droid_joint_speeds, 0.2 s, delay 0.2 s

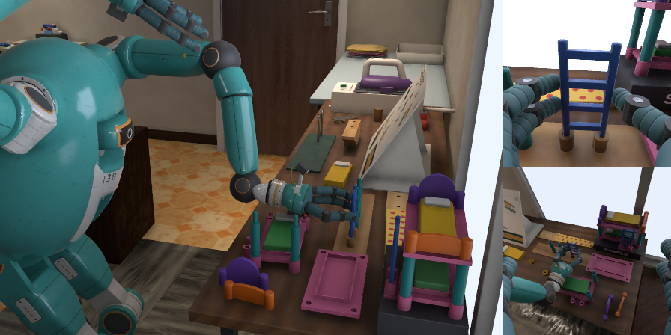R joints 65 114 18 130 -75 73 -36, 404 -237 484, 83 24 -50, 24 -97 -8, 126, tips 0 -75 146, 12 74 147, -12 74 147. L joints 126 8 -140 81 -163 71 63, 684 -58 83, 98 -14 -12, -14 -99 0, 44, tips 0 30 145, 12 -31 146, -12 -31 146. Torso joints 409. Base. Camera 611 -1115 599, -12 92 -37, 99 13 -1

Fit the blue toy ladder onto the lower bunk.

[-0.01, 0.03, 0.00, -0.01, 0.01, -0.03, -0.01, 0.00, 0.000, 0.000, 0.000, 0.000, 0.000, 0.000, 0.000, 0.000, 0.000, 0.20, 0.11, 0.05, 0.17, 0.05, -0.04, -0.04, 0.77, 0.000, 0.000, 0.000, 0.000, 0.000, 0.000, 0.000, 0.000, 0.000, -0.001, 0.000, 0.000, 0.00]
